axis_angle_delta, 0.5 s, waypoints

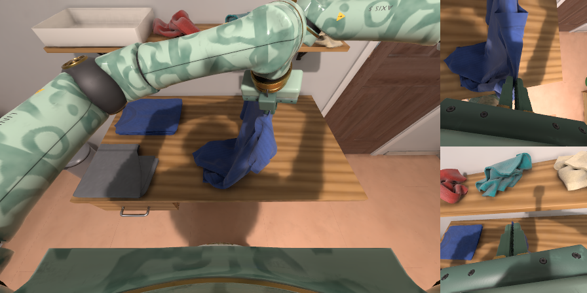R 682 -139 1205, 83 18 -53, 21 -98 0, 3. L 442 -131 1148, 33 -28 -90, -32 -93 17, 6. Base. Head 0 54. Camera 118 0 1429, 58 0 -81, 0 -100 0

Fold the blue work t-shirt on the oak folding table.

right position: 0.1 0.0 0.0; rotation: 0.23 -0.80 -0.56 0.1; gripper: 0.1
left position: 0.1 0.0 0.0; rotation: -0.26 0.97 0.00 0.1; gripper: 0.7
base: 0.0 0.0 0.0
head: 0.0 -0.1
